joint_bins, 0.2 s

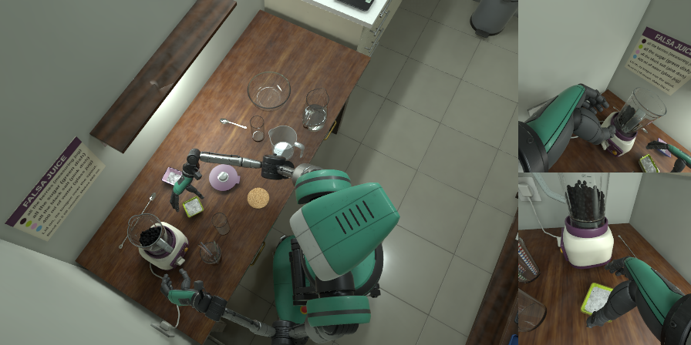R joints 40 33 -8 62 75 -78 -24, 574 -299 88, -21 48 -85, 92 39 -1, 96, tips 15 -12 123, 22 105 124, 4 106 125, -12 107 121, -28 104 102. L joints 36 10 -14 115 25 -76 68, 577 44 334, 29 -79 -54, -94 -34 0, 38, tips 15 -20 124, 21 -73 126, 4 -74 126, -13 -74 122, -28 -76 110. Torso joints 268. Base. Camera 237 266 1794, 1 -37 -93, -100 6 -4

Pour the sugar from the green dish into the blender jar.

128 125 127 122 127 131 122 255 128 128 128 128 128 128 128 128 128 128 128 128 128 128 128 128 128 128 128 128 128 128 101 128 128 128 128 128 128 128 128 128 128 128 128 128 128 128 128 128 128 128
